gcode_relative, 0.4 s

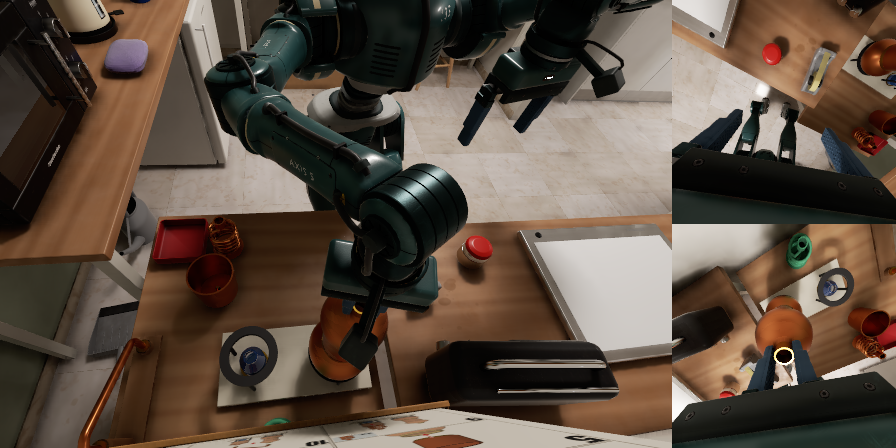R 591 -323 342, -1 0 -100, -50 -87 1, 24. L 416 -12 420, 0 0 -100, 0 -100 0, 110. Base. Camera 688 -442 732, -48 29 -83, 37 92 10

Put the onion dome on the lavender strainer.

T1 G91 G1 X-0.1 Y-0.1 Z-2.7 A0.1 B0.2 C0.0 S15.9
